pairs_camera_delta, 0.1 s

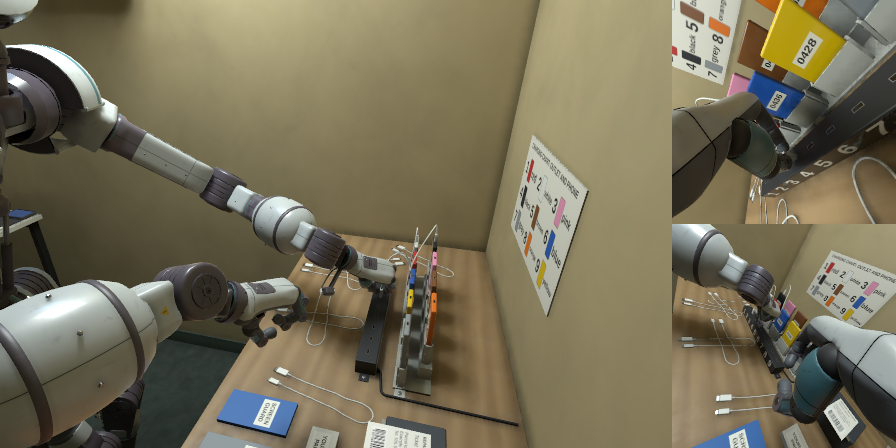R -104 209 752, 13 78 61, 79 -46 41, 9, tips 24 37 133, 26 80 135, 9 54 92. L 128 187 1103, 18 55 82, -98 10 15, 0, tips 19 -46 153, 24 -72 155, 9 -56 78. Base. Camera 718, 2 -90 -44

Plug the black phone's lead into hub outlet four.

R: position x=+1 y=-1 z=+7 rotation rx=-1.2 ry=-0.2 rz=+2.1 grip=+1 index index_x=+0 index_y=+0 index_z=+0 middle middle_x=+0 middle_y=+0 middle_z=+0 | L: position x=-6 y=-2 z=-12 rotation rx=+0.2 ry=+0.3 rz=+0.1 grip=+2 thumb thumb_x=+1 thumb_y=+4 thumb_z=-1 index index_x=-1 index_y=-4 index_z=+0 middle middle_x=+0 middle_y=+1 middle_z=+1 | base forward=+0 left=+0 turn_left=+0.0
